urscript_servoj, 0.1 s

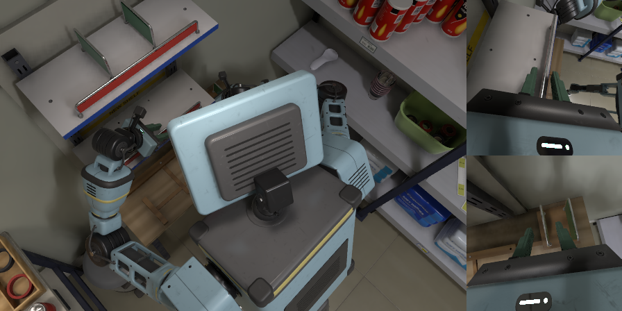R joints 72 55 -64 111 35 -68 58, 565 -287 137, 61 -1 -79, -1 -100 0, 45. L joints 83 18 -34 103 -97 94 -21, 487 12 378, 3 -72 -69, -100 -1 -3, 28. Torso joints 445. Base. Camera 23 248 1417, 23 -30 -92, -70 -72 6
servoj([1.2540, 0.9522, -1.1198, 1.9380, 0.6131, -1.1857, 1.0070]) # right
rq_move(151) # right
servoj([1.4494, 0.3067, -0.5928, 1.7971, -1.6860, 1.6436, -0.3737]) # left
rq_move(190) # left
set_torso([0.445])
set_base([0.000, 0.000, 0.0000])

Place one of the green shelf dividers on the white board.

servoj([1.2285, 0.9106, -1.1301, 1.8570, 0.5736, -1.1190, 0.9880]) # right
servoj([1.4864, 0.3273, -0.5614, 1.8085, -1.6555, 1.6649, -0.3325]) # left
